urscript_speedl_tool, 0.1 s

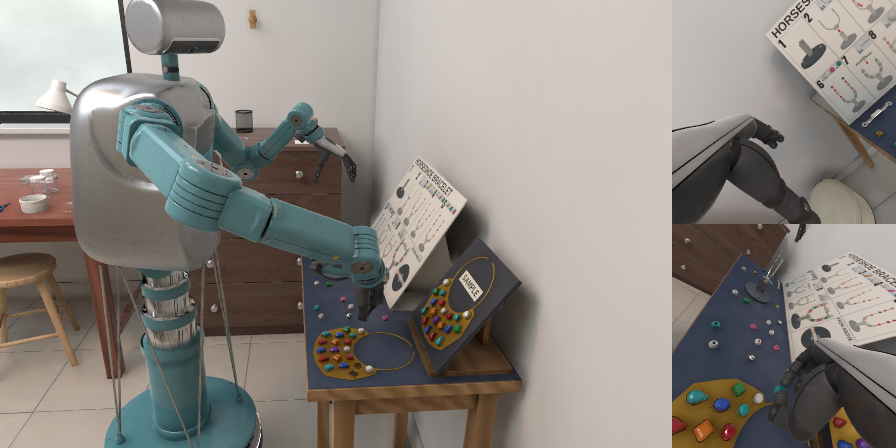R 75 540 869, 0 100 0, 40 0 92, 1, tips 17 34 106, 18 57 108, 7 44 68. L 1 423 1495, 0 100 0, -100 0 -8, 96, tips 15 12 123, 21 -106 124, 4 -106 125. Base. Camera 581, 1 36 93, 100 -2 0

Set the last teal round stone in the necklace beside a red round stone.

speedl(in_tool([-0.057, -0.237, 0.007, -0.01, 0.00, 0.12]), a=5) # right
rq_move(255) # right
set_thumb([0.000, 0.000, 0.000]) # right
set_index([0.000, 0.000, 0.000]) # right
set_middle([0.000, 0.000, -0.016]) # right
speedl(in_tool([0.000, 0.000, 0.000, 0.00, 0.00, 0.00]), a=5) # left
rq_move(0) # left
set_thumb([0.000, 0.000, 0.000]) # left
set_index([0.000, 0.000, 0.000]) # left
set_middle([0.000, 0.000, 0.000]) # left
set_base([0.000, 0.000, 0.00])
